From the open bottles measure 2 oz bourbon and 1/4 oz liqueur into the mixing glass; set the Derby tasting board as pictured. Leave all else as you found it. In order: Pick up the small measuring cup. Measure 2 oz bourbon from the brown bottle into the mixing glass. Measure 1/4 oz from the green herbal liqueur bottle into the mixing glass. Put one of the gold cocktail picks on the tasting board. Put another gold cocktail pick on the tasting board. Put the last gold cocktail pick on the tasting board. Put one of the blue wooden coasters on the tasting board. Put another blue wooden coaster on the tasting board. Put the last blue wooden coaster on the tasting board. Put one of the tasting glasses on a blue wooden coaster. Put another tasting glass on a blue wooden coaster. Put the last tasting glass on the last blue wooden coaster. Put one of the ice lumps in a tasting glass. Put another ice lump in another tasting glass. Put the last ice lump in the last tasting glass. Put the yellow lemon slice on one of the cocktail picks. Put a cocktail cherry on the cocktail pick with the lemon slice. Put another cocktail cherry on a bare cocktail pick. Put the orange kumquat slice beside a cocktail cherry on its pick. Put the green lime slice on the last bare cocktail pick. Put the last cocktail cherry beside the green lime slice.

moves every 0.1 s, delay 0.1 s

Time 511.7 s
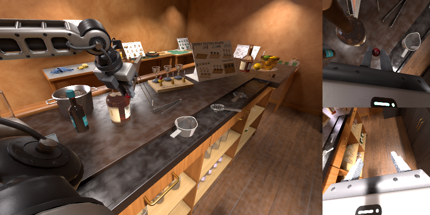C530 R635535269554553565577500436076e609522160 L474554365517587547594500466022e403507296 E548530

B575500500
B576500500
B576500500
B575500500
B574500500
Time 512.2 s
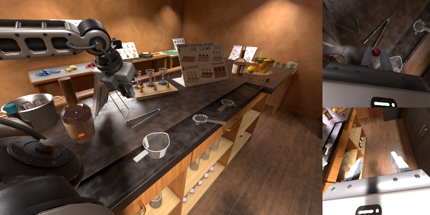C530 R635535269554553565577500436076e609522160 L474554365517587547594500466022e403507296 E548530

B573500500
B572500500
B569500500
B567500499
B564500499
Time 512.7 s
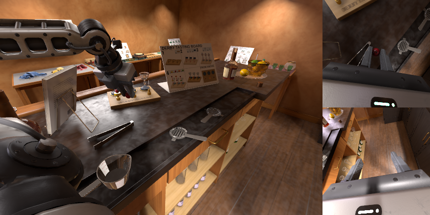C530 R635535269554553565577500436076e609522160 L474554365517587547594500466022e403507296 E548530

B561500500
B557500500
B553500500
B549500500
B544500500
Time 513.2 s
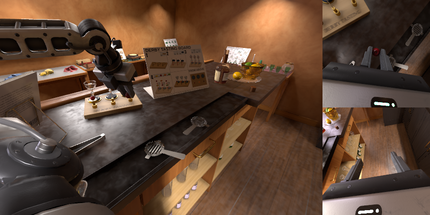C530 R635535269554553565577500436076e610522161 L474554365517587547594500466022e404507297 E548530

B539500500
B535500500
B530500500
B524500500
B518500500
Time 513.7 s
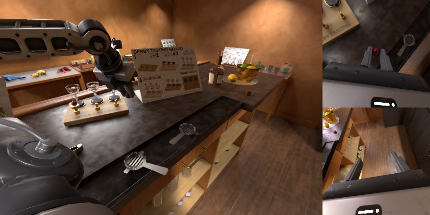C530 R635535269554553565577500436076e611522162 L474554365517587547594500466022e405507298 E548530

B513500500
B508500500
hold
hold
hold
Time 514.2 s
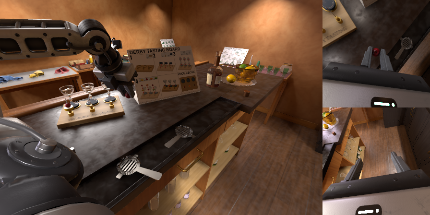C530 R635535269554553565577500436076e612522163 L474554365517587547594500466022e406507299 E548530

hold
hold
L489501506500496500500
L477502512500491500500
L468503517500486500500
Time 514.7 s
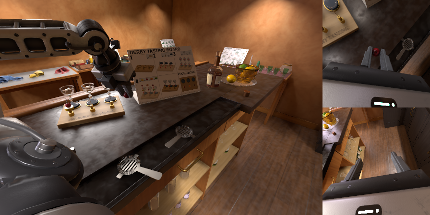C530 R635535269554553565577500436076e612522163 L471554367515587547595500470022e406507298 E548530

L463504521500484500500
L460504522500483500500
L458504522500483500500
L458504521500483501500
L459504521501483501500
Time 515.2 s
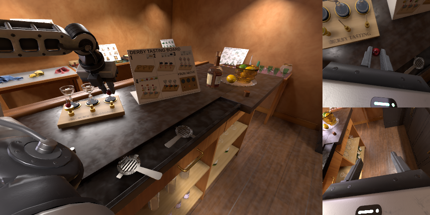C530 R635535269554553565577500436076e612522163 L451556378501587549600500499022e405505295 E548530

L460504521501483500500
L460504521500483500500
L460504521500483500500
L462504520500484501500
L471508515501488501500
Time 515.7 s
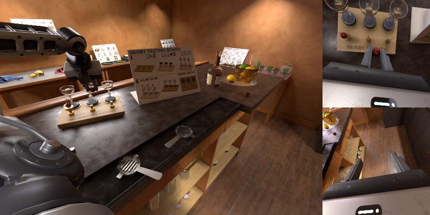C530 R635535269554553565577500436076e612522163 L429558389485587547595500530022e407504297 E548530

L482512509501493500500
L492508504500497500500
hold
L501500499
hold
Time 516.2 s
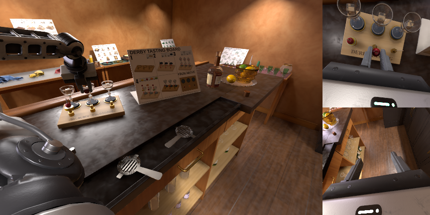C530 R635535269554553565577500436076e612522163 L422562392481587546592500539022e407505300 E548530

L500500501
L497502507
L494504512
L494507512
L496507509
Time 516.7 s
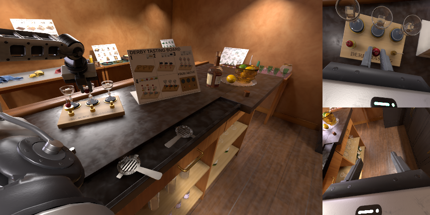C530 R635535269554553565577500436076e612522163 L421563395481587546592500539022e408506302 E548530

L498507505
L499506501
L500505500
L500504500
L500503500
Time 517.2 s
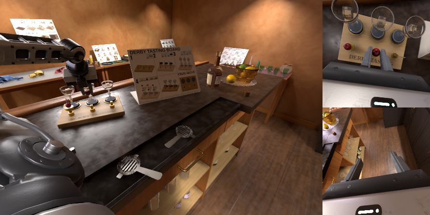C530 R635535269554553565577500436076e612522163 L420566397481587546592500539022e408508304 E548530

hold
hold
hold
hold
L500507500e498504500
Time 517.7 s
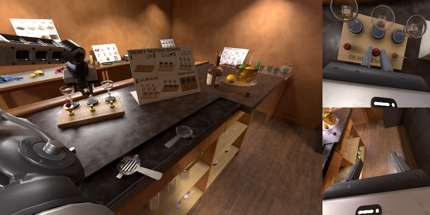C530 R635535269554553565577500436076e612522163 L420567397481587546592500539022e408508304 E548530

L500514500e498507502
L501518500e499505502
L500516500
L500516500
L500515500
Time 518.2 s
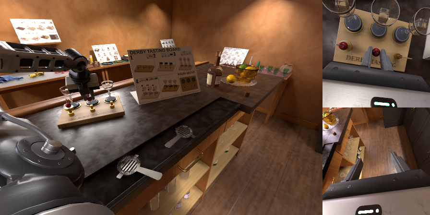C530 R635535269554553565577500436076e612522163 L420574397481587546592500539022e408510305 E548530

L500513500
L500509500
L500505500
L500501500500500500509
hold
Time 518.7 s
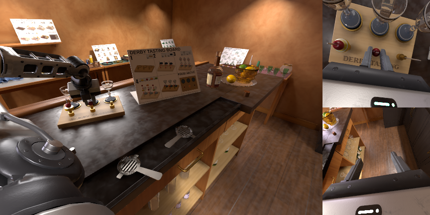C530 R635535269554553565577500436076e612522163 L420579397481587546592500539022e408511306 E548530

hold
hold
L500499500
L500491500
L500481500
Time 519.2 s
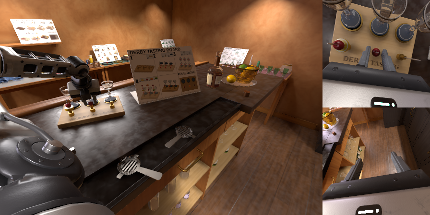C530 R635535269554553565577500436076e612522163 L420579397481587546592500539031e408511306 E548530

L500467500
L503459498
L517467489499501500500
L534481480498502499500
L543490476498503499500
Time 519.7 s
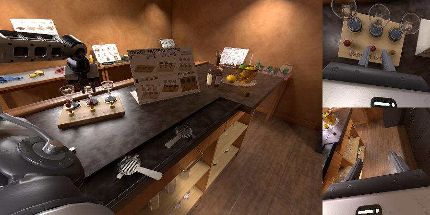C530 R635535269554553565577500436076e612522163 L425562394481587545593500538031e408507303 E548530

L545495474498503499500
L546497473497502499500e503498503
L546497474497503499500e504501507
L546497474497503499500
L546497473497503499500
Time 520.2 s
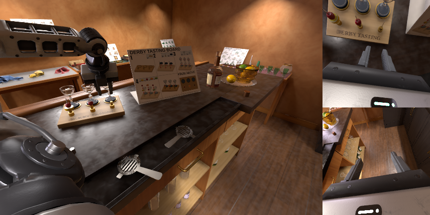C530 R635535269554553565577500436076e612522163 L449559380485589543594500533031e409504303 E548530

L546497473497503499500
L545497475497503499500
L538497479
L529498484498502499500
L516499491
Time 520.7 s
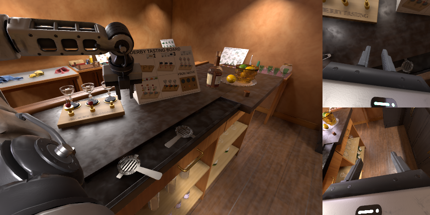C530 R635535269554553565577500436076e612522163 L472557368487591540596501529031e414506311 E548530

L505500497
hold
hold
B499500500
B495500500
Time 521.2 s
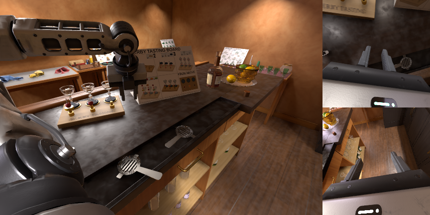C530 R635535269554553565577500436076e612522163 L474557366488591539596500528031e416506313 E548530

L500500500 B490500500
B484500500
B479500500
B474500500
B469500500
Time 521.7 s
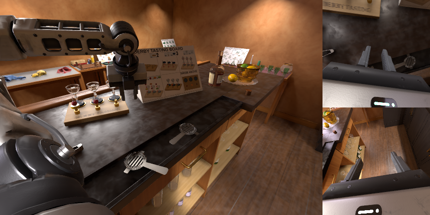C530 R635535269554553565577500436076e613522164 L474557366488591539596500528031e417506314 E548530

B464500500
B460500500
B455500500
B451500500
B447500500
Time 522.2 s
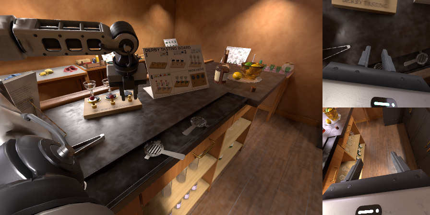C530 R635535269554553565577500436076e614522164 L474557366488591539596500528031e417506315 E548530

B443500500
B440500500
B437500500
B434500500
B431500500
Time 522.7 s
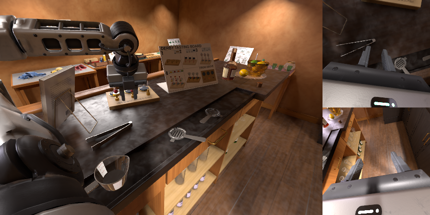C530 R635535269554553565577500436076e615522165 L474557366488591539596500528031e418506316 E548530

B429500500
B427500500
B426500501
B425500501
B425500500
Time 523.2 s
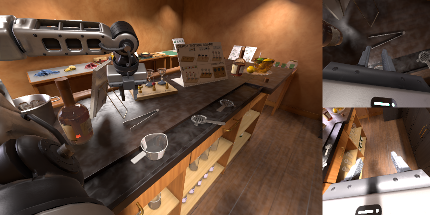C530 R635535269554553565577500436076e615522165 L474557366488591539596500528031e419506316 E548530

B424500500
B424500500
B424500500
B425500500
B427500500
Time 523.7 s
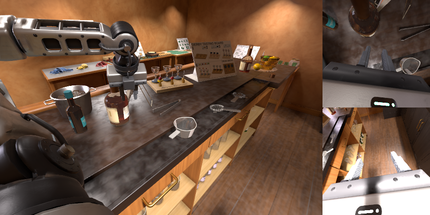C530 R635535269554553565577500436076e615522166 L474557366488591539596500528031e419506316 E548530

B429500500
B430500500
B432500500
B435500500
B438500500
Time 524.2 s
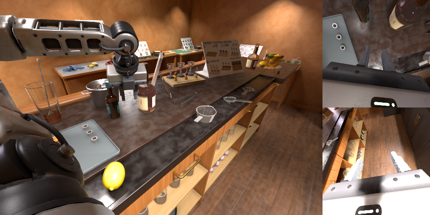C530 R635535269554553565577500436076e615522165 L474557366488591539596500528031e418506316 E548530

B442500500
B445500500
B449500500
B453500500
B457500500
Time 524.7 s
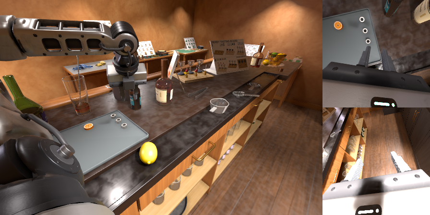C530 R635535269554553565577500436076e614522165 L474557366488591539596500528031e418506315 E548530

B462500500
B467500500
B471500500
B476500500
B482500500
